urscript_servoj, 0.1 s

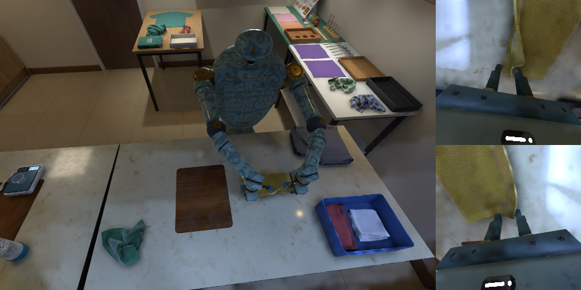R joints 90 -3 -94 32 122 -102 -24, 616 -60 30, -14 -1 -99, 99 1 -14, 30. L joints 78 18 -66 56 106 -119 -16, 608 179 35, -13 0 -99, -99 0 13, 30. Torso joints 241. Base. Camera 1018 -240 981, -61 5 -79, 9 100 -1
servoj([1.5680, -0.0493, -1.6482, 0.5546, 2.1315, -1.7716, -0.4250]) # right
rq_move(186) # right
servoj([1.3630, 0.3145, -1.1442, 0.9737, 1.8576, -2.0744, -0.2879]) # left
rq_move(186) # left
set_torso([0.241])
set_base([0.000, 0.000, 0.0000])

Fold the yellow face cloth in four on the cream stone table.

servoj([1.5693, -0.0492, -1.6488, 0.5544, 2.1206, -1.7588, -0.4301]) # right
servoj([1.3661, 0.3060, -1.1415, 0.9547, 1.8450, -2.0649, -0.3037]) # left
